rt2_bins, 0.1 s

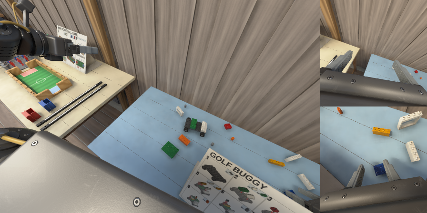R 410 -474 57, 50 32 -80, 54 -84 0, 51. L 425 474 492, 88 -4 -48, -3 -100 2, 110. Base. Camera 120 30 716, 58 25 -78, 40 -92 0

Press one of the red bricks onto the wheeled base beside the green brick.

0 113 117 128 128 126 122 136 128 128 128 128 128 128 0 128 128 128
